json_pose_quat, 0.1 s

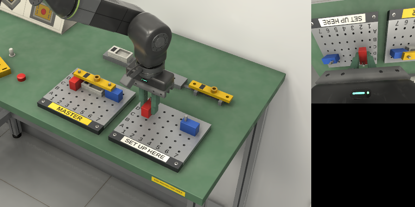R 606 -28 952, 0 1 -100, -43 90 1, 21. Base. Camera 96 -817 1836, 41 61 -68, 84 -54 2
{"arm": {"position": [0.606, -0.028, 0.952], "rotation": [0.002, -0.223, 0.975, 0.004], "gripper": 0.021}, "base": [0.000, 0.000, 0.000]}

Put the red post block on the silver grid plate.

{"arm": {"position": [0.606, -0.028, 0.949], "rotation": [0.002, -0.225, 0.974, 0.002], "gripper": 0.011}}
